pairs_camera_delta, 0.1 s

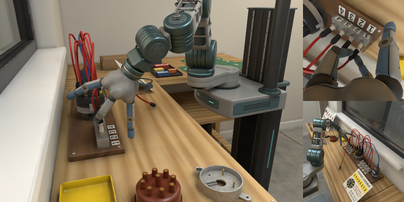R -150 40 754, -58 71 41, -13 41 -90, 9, tips 0 -13 157, 109 0 150, 0 14 157, -98 0 156. Base. Camera 1283, -2 -93 -36

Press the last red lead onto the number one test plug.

position x=-2 y=+1 z=+1 rotation rx=-2.9 ry=+5.1 rz=-14.4 grip=-9 thumb thumb_x=+0 thumb_y=+12 thumb_z=-6 index index_x=+0 index_y=+0 index_z=+0 middle middle_x=+0 middle_y=-20 middle_z=-12
